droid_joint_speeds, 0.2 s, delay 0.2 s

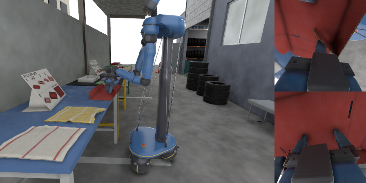R joints -19 11 93 0 -104 22, 481 -76 815, 1 0 -100, -5 -100 0, 94. L joints -22 -2 114 -3 -99 -74, 435 89 847, 22 -2 -97, -97 8 -23, 0. Torso joints 681. Base. Camera 195 1505 1232, -2 -97 -26, -100 1 3

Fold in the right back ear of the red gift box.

[0.00, 0.00, 0.00, 0.00, 0.00, 0.00, 0.00, 0.00, 0.00, 0.01, 0.00, -0.01, 0.00, 1.00, 0.000, 0.000, 0.000, 0.00]
